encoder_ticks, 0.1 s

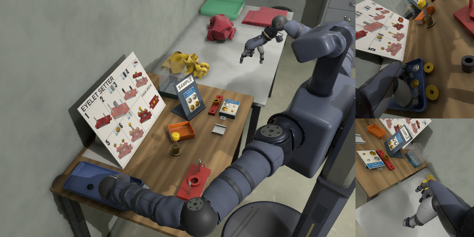R joints 38 77 -25 105 97 -71 -21, 490 -380 128, 0 0 -100, 75 66 0, 58, tips 15 -3 124, 15 96 125, 6 44 74, -10 41 66, -21 39 59. L joints 74 90 -91 84 129 -55 -72, 438 517 -1, 1 0 -100, -66 75 0, 15, tips 17 -25 106, 17 -68 107, 6 -44 74, -10 -40 66, -21 -39 60. Torso joints 612. Base. Camera -163 919 1004, 49 -56 -67, -75 -66 0
2485,2928,1761,3238,3147,1241,1807,58,15,-3,124,15,96,125,6,44,74,-10,41,66,-21,39,59,2886,3074,1008,3009,3515,1424,1230,15,17,-25,106,17,-68,107,6,-44,74,-10,-40,66,-21,-39,60,612,0,0,2048

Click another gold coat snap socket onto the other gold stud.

2486,2927,1761,3239,3146,1239,1809,57,15,-3,124,15,96,125,6,44,74,-10,41,66,-22,39,59,2885,3073,1007,3007,3515,1425,1229,10,17,-29,106,17,-64,108,6,-44,74,-10,-40,66,-21,-39,60,612,0,0,2048
